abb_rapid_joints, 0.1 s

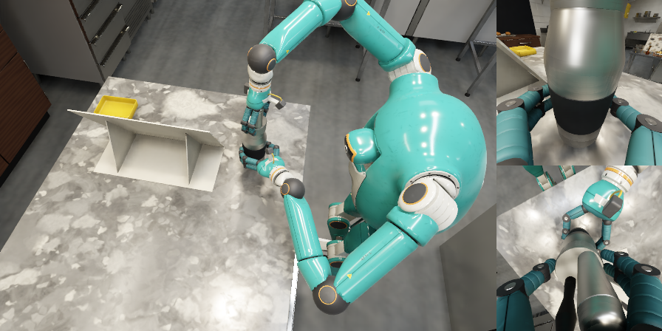R joints 134 35 -108 76 -46 78 167, 475 -3 1126, 0 1 -100, 37 93 1, 66, tips 0 -42 145, 12 39 146, -12 42 146. L joints 46 51 -49 123 -155 30 -52, 479 -1 994, 59 -76 -26, -79 -61 -1, 71, tips 0 47 145, 12 -42 147, -12 -41 146. Torso joints 482. Base. Camera 409 697 1912, 7 -56 -82, -99 -16 2
T_ROB_R: MoveAbsJ [134.1,34.9,-108.1,76.0,-45.8,78.5,167.3], vmax, fine, tool0;
T_ROB_R: g_MoveTo 65.8;
T_ROB_R: Set_thumb [0.0,-42.2,144.9];
T_ROB_R: Set_index [11.5,39.0,146.3];
T_ROB_R: Set_middle [-11.5,42.4,146.4];
T_ROB_L: MoveAbsJ [45.6,50.7,-49.0,123.0,-155.2,29.8,-52.4], vmax, fine, tool0;
T_ROB_L: g_MoveTo 71.0;
T_ROB_L: Set_thumb [0.0,46.6,144.8];
T_ROB_L: Set_index [11.5,-41.6,146.5];
T_ROB_L: Set_middle [-11.5,-41.4,146.3];
Set_torso [481.8];
Set_base [0.0,0.0,0.0];

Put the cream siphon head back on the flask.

T_ROB_R: MoveAbsJ [133.1,34.9,-106.1,74.7,-47.0,80.3,158.5], vmax, fine, tool0;
T_ROB_R: g_MoveTo 79.0;
T_ROB_R: Set_thumb [0.0,-49.2,144.9];
T_ROB_R: Set_index [11.5,47.0,146.3];
T_ROB_R: Set_middle [-11.5,47.4,146.4];
T_ROB_L: MoveAbsJ [45.4,50.5,-48.9,123.0,-155.5,29.8,-52.4], vmax, fine, tool0;
T_ROB_L: g_MoveTo 56.1;
T_ROB_L: Set_thumb [0.0,8.9,136.9];
T_ROB_L: Set_index [11.5,-11.0,139.6];
T_ROB_L: Set_middle [-11.5,-9.8,140.2];
Set_base [-0.2,0.1,0.0];
